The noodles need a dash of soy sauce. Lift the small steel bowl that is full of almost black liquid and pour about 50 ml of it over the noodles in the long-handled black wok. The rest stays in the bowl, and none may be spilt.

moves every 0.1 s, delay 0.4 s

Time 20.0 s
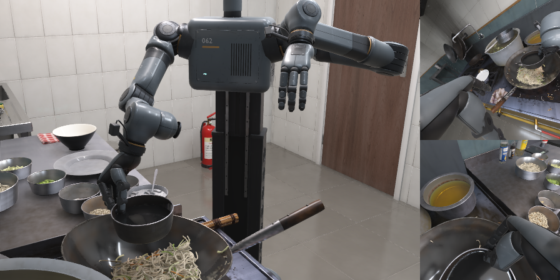C519 R446620469519577439421549537000t515534623i523546623m506551626r487548621e442584578 L549564505500600500526500597096t517513622i529394623m506393625r482393621e634549565

hold
hold
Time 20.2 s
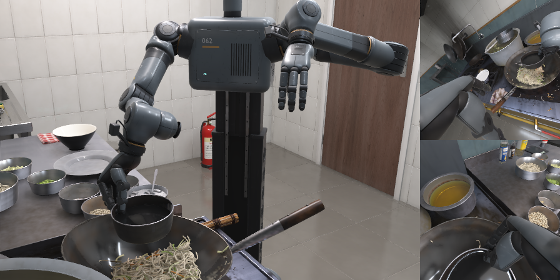C519 R446620469519577439421549537000t515534623i523546623m506551626r487548621e442584578 L549564505500600500526500597096t517513622i529394623m506393625r482393621e634549565

hold
hold
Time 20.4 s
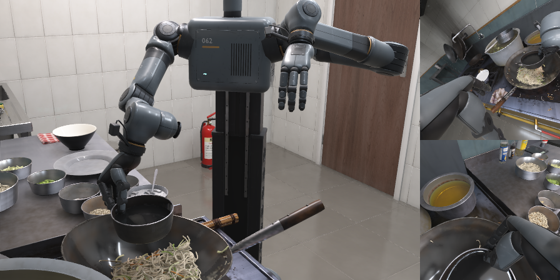C519 R446620469519577439421549537000t515534623i523546623m506551626r487548621e442584578 L549564505500600500526500597096t517513622i529394623m506393625r482393621e634549565

hold
hold
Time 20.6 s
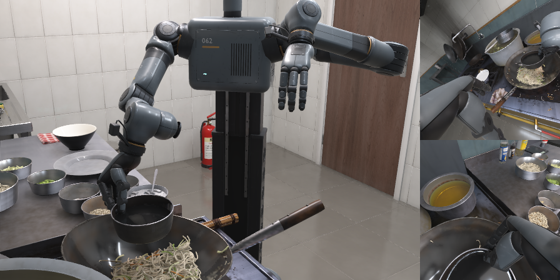C519 R446620469519577439421549537000t515534623i523546623m506551626r487548621e442584578 L549564505500600500526500597096t517513622i529394623m506393625r482393621e634549565

hold
hold
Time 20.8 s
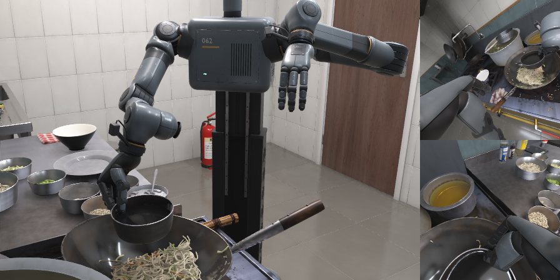C519 R446620469519577439421549537000t515534623i523546623m506551626r487548621e442584578 L549564505500600500526500597096t517513622i529394623m506393625r482393621e634549565

hold
hold
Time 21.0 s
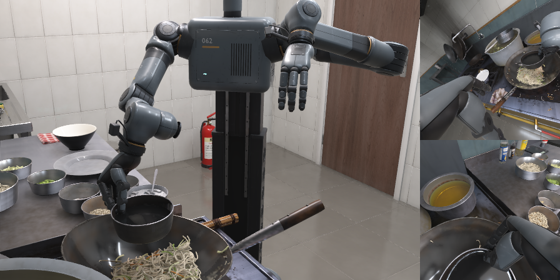C519 R446620469519577439421549537000t515534623i523546623m506551626r487548621e442584578 L549564505500600500526500597096t517513622i529394623m506393625r482393621e634549565

hold
hold
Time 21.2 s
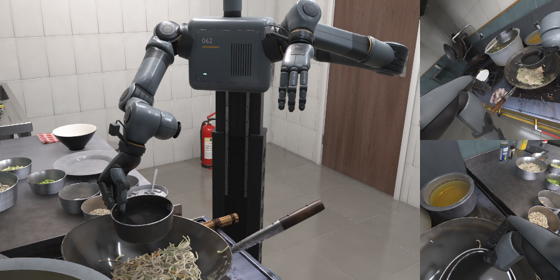C519 R446620469519577439421549537000t515534623i523546623m506551626r487548621e442584578 L549564505500600500526500597096t517513622i529394623m506393625r482393621e634549565

hold
hold
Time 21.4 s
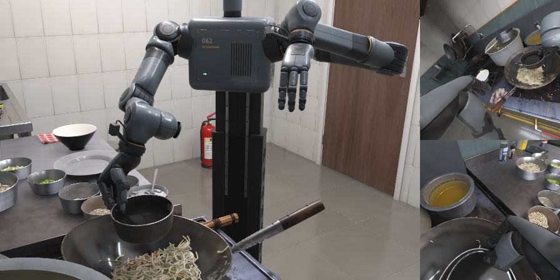C519 R446620469519577439421549537000t515534623i523546623m506551626r487548621e442584578 L549564505500600500526500597096t517513622i529394623m506393625r482393621e634549565

hold
hold
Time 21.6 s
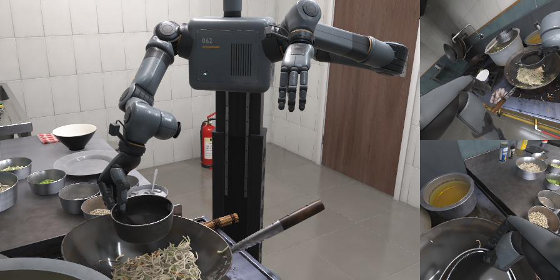C519 R446620469519577439421549537000t515534623i523546623m506551626r487548621e442584578 L549564505500600500526500597096t517513622i529394623m506393625r482393621e634549565

hold
hold
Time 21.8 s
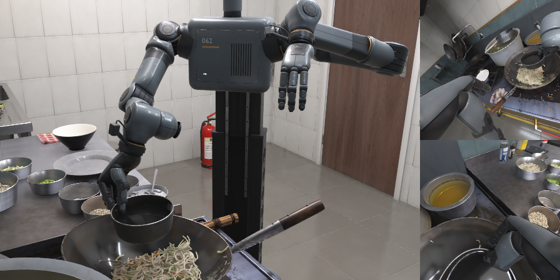C519 R446620469519577439421549537000t515534623i523546623m506551626r487548621e442584578 L549564505500600500526500597096t517513622i529394623m506393625r482393621e634549565

hold
hold
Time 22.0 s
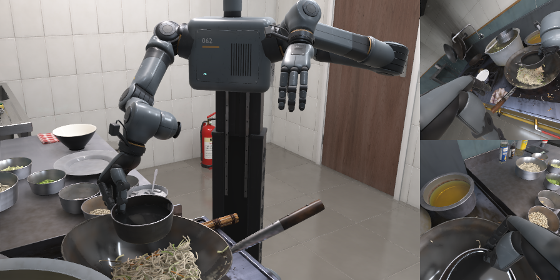C519 R446620469519577439421549537000t515534623i523546623m506551626r487548621e442584578 L549564505500600500526500597096t517513622i529394623m506393625r482393621e634549565

hold
hold
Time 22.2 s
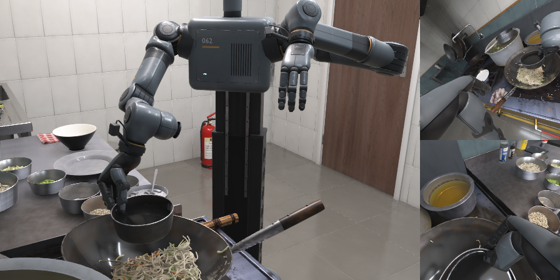C519 R446620469519577439421549537000t515534623i523546623m506551626r487548621e442584578 L549564505500600500526500597096t517513622i529394623m506393625r482393621e634549565

hold
hold
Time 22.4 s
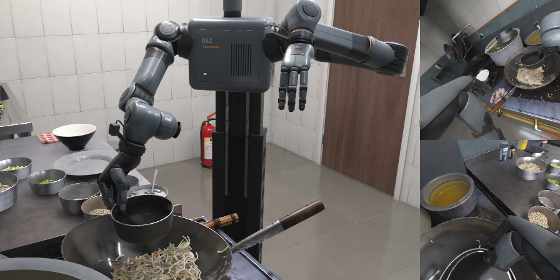C519 R446620469519577439421549537000t515534623i523546623m506551626r487548621e442584578 L549564505500600500526500597096t517513622i529394623m506393625r482393621e634549565

hold
hold
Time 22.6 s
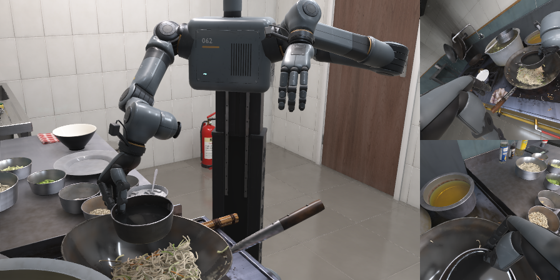C519 R446620469519577439421549537000t515534623i523546623m506551626r487548621e442584578 L549564505500600500526500597096t517513622i529394623m506393625r482393621e634549565

hold
hold
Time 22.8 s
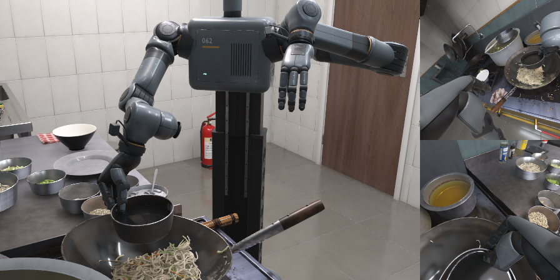C519 R446620469519577439421549537000t515534623i523546623m506551626r487548621e442584578 L549564505500600500526500597096t517513622i529394623m506393625r482393621e634549565

hold
hold
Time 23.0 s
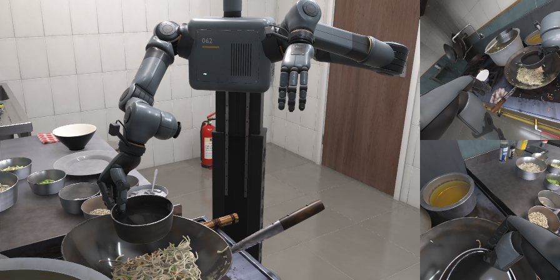C519 R446620469519577439421549537000t515534623i523546623m506551626r487548621e442584578 L549564505500600500526500597096t517513622i529394623m506393625r482393621e634549565

hold
hold
